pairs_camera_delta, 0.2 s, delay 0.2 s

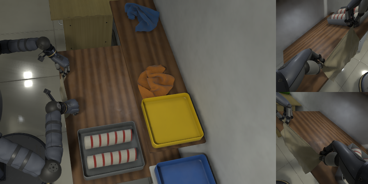R -376 93 1641, -24 37 90, 81 -43 40, 0, tips 14 50 123, 22 55 127, 4 55 126, -12 46 119, -27 49 110. L -451 -104 1769, -16 69 70, -98 -19 -3, 0, tips 14 -57 118, 25 -55 126, 3 -52 124, -12 -47 122, -27 -50 109. Base. Camera 2424, 12 -53 -84

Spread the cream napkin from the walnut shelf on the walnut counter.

R: position x=+30 y=+13 z=+35 rotation rx=-3.7 ry=-1.5 rz=+3.4 thumb thumb_x=+6 thumb_y=+31 thumb_z=-18 index index_x=-3 index_y=-24 index_z=-11 middle middle_x=+0 middle_y=-10 middle_z=-5 ring ring_x=+0 ring_y=+0 ring_z=+0 little little_x=+0 little_y=+1 little_z=+0 | L: position x=+27 y=+10 z=+30 rotation rx=+1.7 ry=-4.6 rz=+0.1 grip=+1 thumb thumb_x=+5 thumb_y=-17 thumb_z=-10 index index_x=-6 index_y=+20 index_z=-9 middle middle_x=+2 middle_y=+8 middle_z=-4 ring ring_x=+0 ring_y=+0 ring_z=+0 little little_x=+0 little_y=+0 little_z=+0 | base forward=+0 left=+0 turn_left=+0.0
